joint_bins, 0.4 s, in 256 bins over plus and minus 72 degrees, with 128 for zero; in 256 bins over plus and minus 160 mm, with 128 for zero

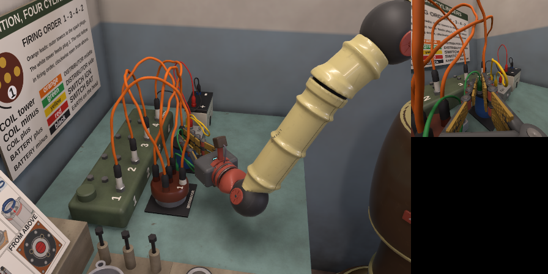R joints 25 30 85 34 -105 79 -31, 498 -503 912, -11 -99 -3, -99 11 3, 12. Torso joints 265. Base. Camera 969 184 1471, -51 -65 -55, -78 62 0

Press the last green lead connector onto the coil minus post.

128 127 126 131 128 128 129 15 128 128 128 128
